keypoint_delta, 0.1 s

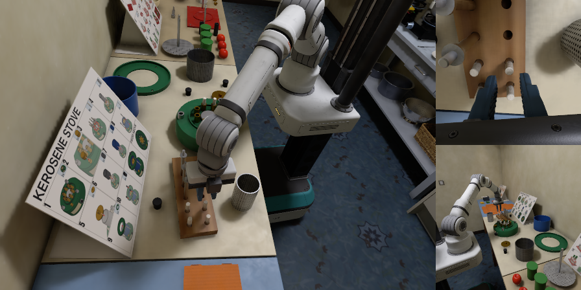R 51 621 391, 0 100 0, 97 0 24, 26. Base. Camera 722, 9 73 67, 99 -13 0

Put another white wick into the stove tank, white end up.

R500503501
